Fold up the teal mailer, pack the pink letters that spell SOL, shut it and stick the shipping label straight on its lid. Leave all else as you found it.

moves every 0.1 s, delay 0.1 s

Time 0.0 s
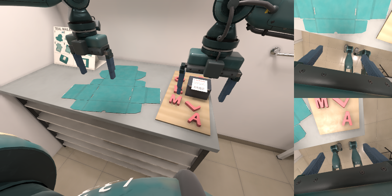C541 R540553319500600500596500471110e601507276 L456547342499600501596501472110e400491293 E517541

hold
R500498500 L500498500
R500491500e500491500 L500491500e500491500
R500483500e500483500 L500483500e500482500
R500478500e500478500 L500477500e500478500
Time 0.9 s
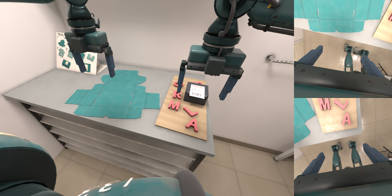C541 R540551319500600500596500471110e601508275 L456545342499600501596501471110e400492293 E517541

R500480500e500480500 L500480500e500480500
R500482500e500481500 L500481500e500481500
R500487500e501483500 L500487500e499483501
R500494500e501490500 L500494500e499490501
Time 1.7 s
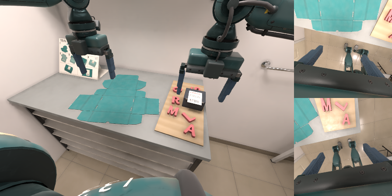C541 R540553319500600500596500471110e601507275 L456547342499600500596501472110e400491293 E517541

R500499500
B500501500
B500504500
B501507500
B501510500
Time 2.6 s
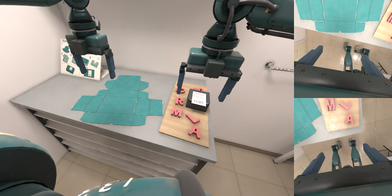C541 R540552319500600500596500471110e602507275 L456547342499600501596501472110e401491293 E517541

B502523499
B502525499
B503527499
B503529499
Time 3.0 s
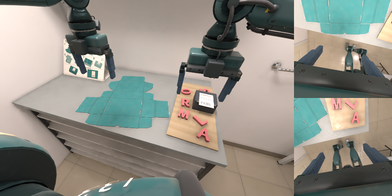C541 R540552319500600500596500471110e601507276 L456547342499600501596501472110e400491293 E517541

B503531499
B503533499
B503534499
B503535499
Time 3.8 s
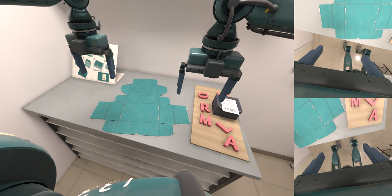C541 R540552319500600500596500471110e601507275 L456547342499600500596501472110e400491293 E517541

B504539499
B504539499
B504538499
B503537499
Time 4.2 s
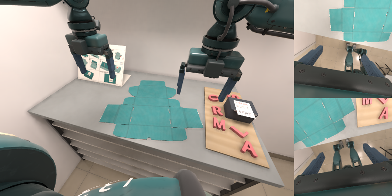C541 R540552319500600500596500471110e603507274 L456547342499600500596501472110e402491292 E517541

B503537499
B503537499
B504536499
B504534499
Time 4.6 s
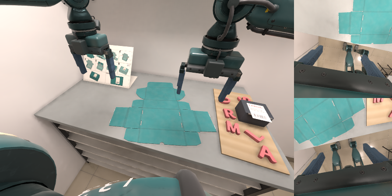C541 R540552319500600500596500471110e601507275 L456547342500600501596501472110e400491293 E517541

B503532499
B502530499
B502529499
B503527499
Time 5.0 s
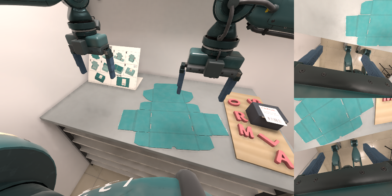C541 R540552319500600500596500471110e603507275 L456547342499600501596501472110e402491292 E517541

B503524499
B502522500
B502520500
B502517499
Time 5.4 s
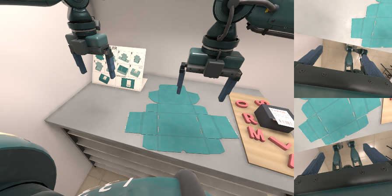C541 R540552319500600500596500471110e602507275 L456547342499600501596501472110e401491292 E517541

B501514499
B501512500
B501509500
B500506500
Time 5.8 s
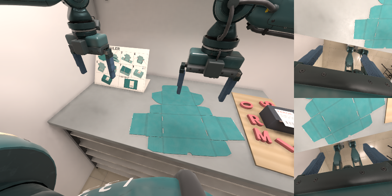C541 R540552319500600500596500471110e601507275 L456547342500600501596501471110e400491293 E517541

hold
hold
hold
hold
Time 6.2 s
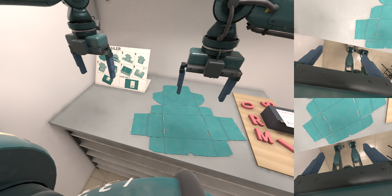C541 R540552319500600500596500471110e601507276 L456547342499600501596501471110e400491293 E517541

hold
hold
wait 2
L499500502501500499500
L496500504502499498500
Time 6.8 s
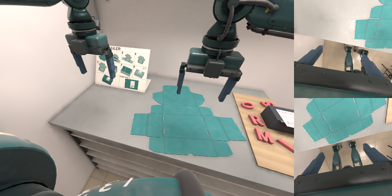C541 R540552319500600500596500471110e601507275 L456547342500600501596501471110e400491293 E517541

L493500507503498498500
L491501510505497497500e492504494
L489501513506497495500e489505492
L487501515508497494500e486509491
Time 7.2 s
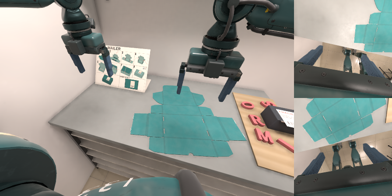C541 R540552319500600500596500471110e601507275 L452547346505600508597497475110e396494290 E517541

L484502517509496494500e484511489
L483502519510495493500e483514489
L482502521511495492500e481517488
L480504522512496491500e481520487
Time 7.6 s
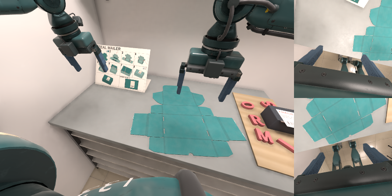C541 R540552319500600500596500471110e601507275 L446547354514597521598490480110e390498287 E517541

L480505523513496491500e480524487
L482506524514496490500e481528488
L484507524515496489500e482532488
L487508524516497489500e484536490
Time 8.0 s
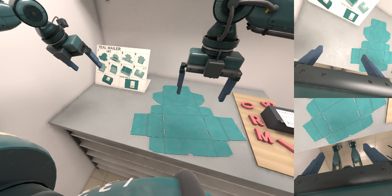C541 R540552319500600500596500471110e601507275 L438550364527587541596479483110e382508281 E517541

L493508524517499489500e486539492
L500509524517500489500e489542495
L508508524518501488500e493545499
L517506523519503488500e498548504
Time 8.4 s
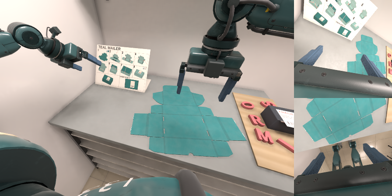C541 R540552319500600500596500471110e601507275 L437554376542564564591466475110e375531278 E517541

L529503522520505487500e504550509
L539499519520506487500e510548514
L551490515523508487500e515546517
L559483512527510489500e521543522
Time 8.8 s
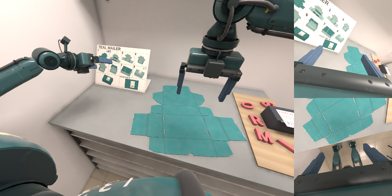C541 R540552319500600500596500471110e601507275 L451553384557536574581460457110e377547281 E517541

L559475512535510496500e526538525
L550472513543507506500e527529525
L539475511547503515500e525520523
L531479508549499521500
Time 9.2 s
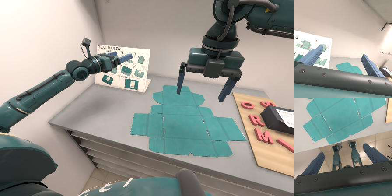C541 R540552319500600500596500471110e601507275 L475542389568494573573494432110e388564293 E517541

L532482502550498525500
L537485495551498527500
L543488488554498528500
L548494481555499528500
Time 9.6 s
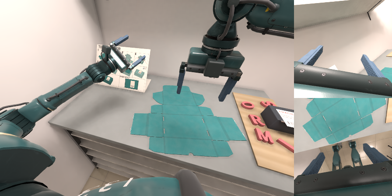C541 R540552319500600500596500471110e601507275 L493533388575465556558575468110e401568304 E517541

L551500474556501528500
L552507468557503528500
L551516465558505527500e522489519
L549525463558508525500e522486519
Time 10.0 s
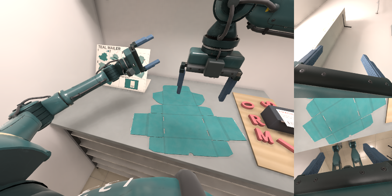C541 R540552319500600500596500471110e601507275 L517537375592467520521587545110e411566313 E517541

L543533463557511523500e522486518
L536540466555513522500e522486516
L528545469554516522500e522484515
L519549474551519521500e521483514
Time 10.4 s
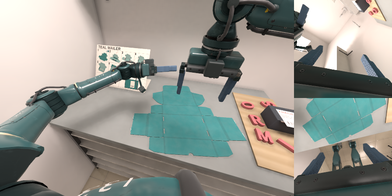C541 R540552319500600500596500471110e601507275 L532551361599494488513536592110e419562318 E517541

L510552481548521520500e521483513
L502551488545523520500
L493547495541524520500
L486544502537524521500
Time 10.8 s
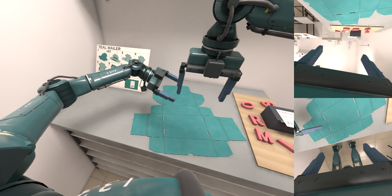C541 R540552319500600500596500471110e601507275 L535576354583546469548470583110e430553325 E517541

L480539508533524521500
L476532513530524520500
L473525517526523520500
L471519519522521520500
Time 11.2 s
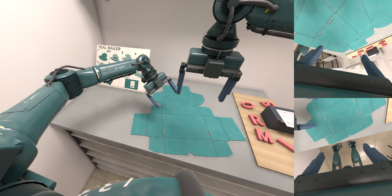C541 R540552319500600500596500471110e601507275 L525591360551582475582461541110e437546328 E517541

L472513520519519519500
L473507520516517517500
L474503519513515516500
L476500517511512515500
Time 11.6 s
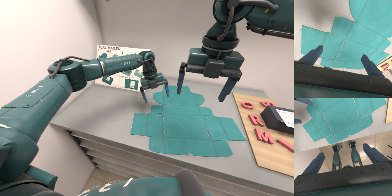C541 R540552319500600500596500471110e601507275 L514595368525596487597477512110e441541328 E517541

L480498515509510513500
L484497513507508511500
L487496511505506509500
L490497507503505506500
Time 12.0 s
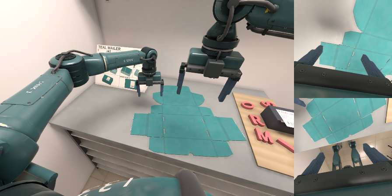C541 R540552319500600500596500471110e601507275 L505594374503600498600497495110e444535329 E517541

L494498504502503503500
L498499502501501502500
hold
hold
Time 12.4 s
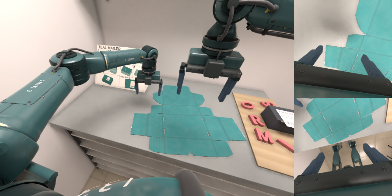C541 R540552319500600500596500471110e601507275 L503593376500600500600500492110e445534329 E517541

hold
E499500
E486500
E459501
E430502
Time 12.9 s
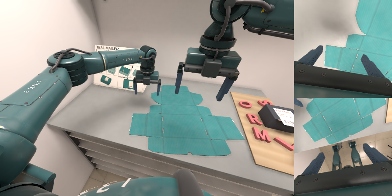C541 R537552320500600500597500474110e600507279 L498593376500600500600500495110e442534327 E515541

E413502
E417502
E442501
hold
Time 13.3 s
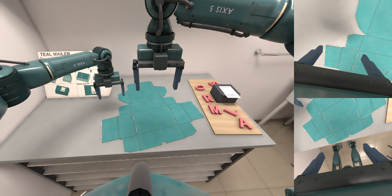C541 R504552327500600500600500508110e577507309 L449593366500600500596500529110e412534301 E495541

hold
hold
hold
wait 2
R515515507500500500460 L499504500500500500460
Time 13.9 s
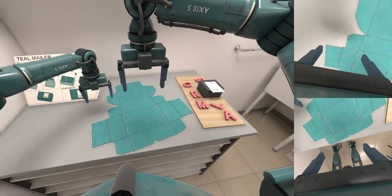C541 R498552327500600500599500515110e571507314 L440593362500600500593500536110e408534295 E491541

R530530515500500500460 L499508499501500500460
R536536518500500500460 L500509500500500500460
R535535517500500500460 L500509500500500500460
R534535517500500500460 L499509500500500500460
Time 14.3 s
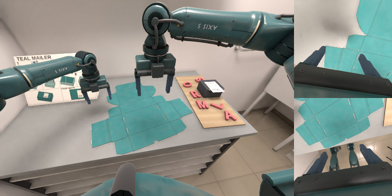C541 R508563332500600500599500515088e581514314 L439596362500600500593500536090e407536295 E491541

R534535517500500500460 L498509500500500500460
R535535517500500500460e525516491 L499509500500500500460
R535535517500500500460 L499509500500499500460
R535534517500500500460 L499508500500499500460
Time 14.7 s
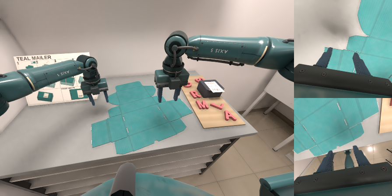C541 R524579340500600500599500515052e593522311 L439600362500600500593500536054e407538295 E491541

R534534518500500500460 L500509499500500500460
R534535518500500500466 L500509499500500500464
R534535517 L499509500
R535535517 L499508500
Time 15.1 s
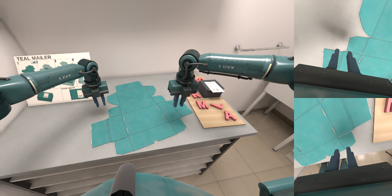C541 R541596349500600499599501515011e603532306 L439605362500600500593500537014e407540295 E491541

R532532516 L499508500
R520519510 L499505500
R507506503
hold
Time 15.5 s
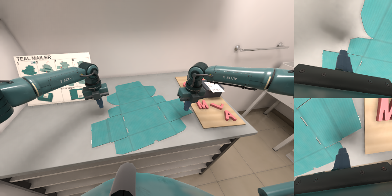C541 R552607354500600499599501515000e606536304 L438607362500600500593500537000e407541294 E491541

hold
hold
hold
R501513499501499500500 L503513497
R503525498 L505526494
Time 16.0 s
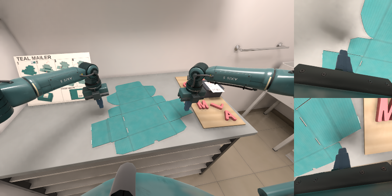C541 R552607354500600499599500515000e606536304 L438607362500600500593500537000e408541295 E491541

R505530497e500507500 L506531493
R505528498500499500500 L506528494501499500500
R502520498 L504519496
R501512499 L501511498
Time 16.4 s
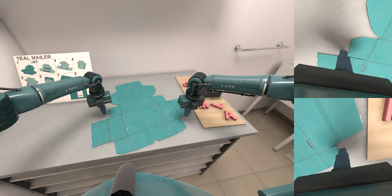C541 R554619353500600500599500517000e606539304 L441619359500600500593500537000e408547294 E491541

R500508500 L500508500
R500507500 L500508500
R500507500 L500508500
R500507500 L500507500
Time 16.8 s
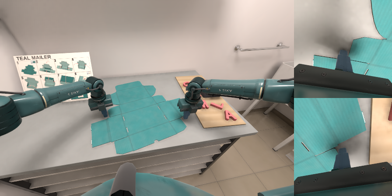C541 R554624353500600500598500517000e605541304 L441623359500600501593500538000e409549294 E491541

R500505501 L500507500
hold
hold
hold
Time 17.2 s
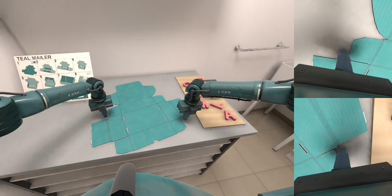C541 R554625353500600500598500517000e605542305 L441623359500600501593500538000e408549294 E491541

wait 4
R500503502
R500506502
hold
hold
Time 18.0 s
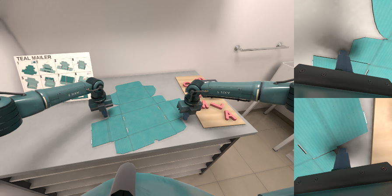C541 R554626353500600500598500517000e605542305 L441623359500600501593500538000e408549294 E491541

hold
hold
R499504500
R499506500
R500507500
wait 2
R497506501 L503506499
R494505502 L506505497
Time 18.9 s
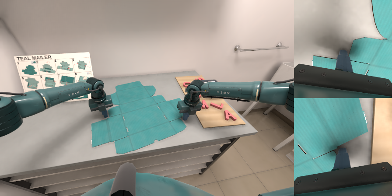C541 R554626353500600500598500517000e604543306 L441623360500600502593499538000e409549295 E491541

R491504502 L510503496
R488503502 L511503495
R488503495500500501500 L505502496499502499500
R488503487 L499502495499503499500
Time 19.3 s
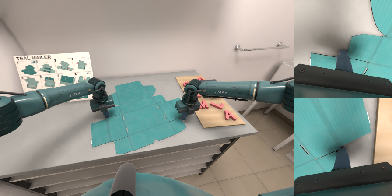C541 R552626353501600500599499517000e603543306 L443623358500600501593500537000e409549294 E491541

R488503479 L494502493499504499500
R485503474 L491502492499505500500
R483503470 L490502493499506500500
R482503469499501501500 L489502492499507500500
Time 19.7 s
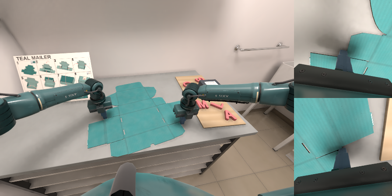C541 R547626343501600501599499517000e605542305 L440623356500600501595500530000e405548292 E491541

R481503468 L489502492499506499500
R480504467 L489502492499506499500
R481504469 L490502492499506500500
R483504472 L492502493499505500500
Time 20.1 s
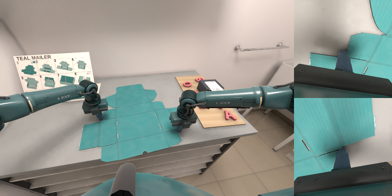C541 R541626332501600501599499516000e605543305 L436623353500600501598500522000e401548290 E491541

R484504474 L493502494499504500500
R486504480 L494502495499504500500
R490504487
R493504493 L499502498
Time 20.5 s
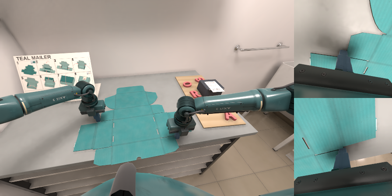C541 R537626324501600501599498516000e604544305 L433623351500600501599500516000e398548288 E491541

hold
hold
R499502496 L497499501500499500500
R502501497 L496495502500498500500
R507499499499499501500 L501486496502498500500
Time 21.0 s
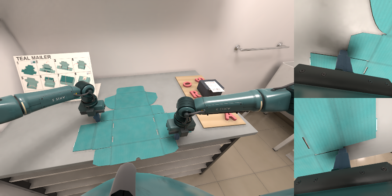C541 R537626323500600500599500516000e604544305 L433623351500600501599500516000e398547288 E491541

R507496501500498500540e506494496 L509480485503499500500
R498485506501499500540e499489502 L515484474505500501500
R485476512502500500540 L520493466506500501500
R473483520503500500540 L524498462507500501500
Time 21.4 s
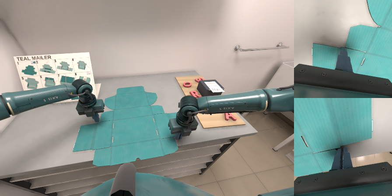C541 R538624324500600500598500518009e606542304 L436617345499600505598500518000e392544284 E491541

R465494526503500501540 L525500461507500502500
R461499527503500501540 L525502460507500502500
R460499527504500501534 L526502460507500501500
R461499527504500501500 L525502459507500501500
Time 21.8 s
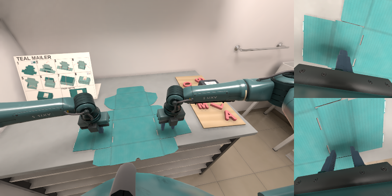C541 R523619334499600505598500518045e593541312 L447617327497599517598500518000e388543279 E491541

R461498528504500501500 L526501460507500501500
R461499528504500501500 L526501460507500501500
R463501526504500501500 L526502460507499501500
R472510520504500501500 L526503460507500501500
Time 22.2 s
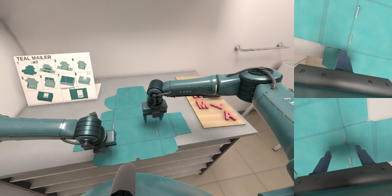C541 R506618346498599510598500518070e576543319 L458618309495596528598500518000e390547281 E491541

R484518512 L525504462507500501500
R494517506 L523508467507500501500
R498511502 L519514475506500501500
R500508500 L510524493
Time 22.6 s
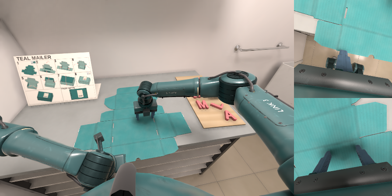C541 R497624352497599513598500518070e566547320 L469620292494592538598499518000e401556288 E491541

R500507500 L501531510
R500508501 L497529518
R500511501 L496522518
L497502512
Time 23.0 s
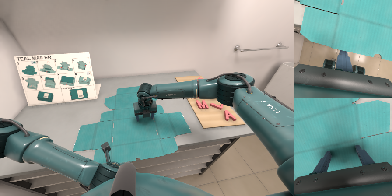C541 R497626353497599513598500518070e566548321 L471632294493591541598500518000e405563288 E491541

L499483506500500500500
L500473504
R501511500 L500472504
L499471510
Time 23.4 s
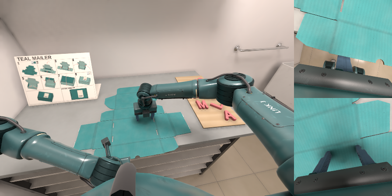C541 R497626353497599513599500517070e566548321 L471626297493591540598500518000e403558289 E491541

L498472516
L497474521
L496476525
L495479528
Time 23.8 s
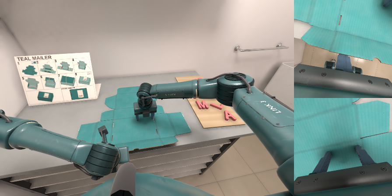C541 R497626353497599514599500517070e566548321 L470615303493591540598500518000e400550290 E491541

L495482530
L494486533
L494491534
L494499532500500500500
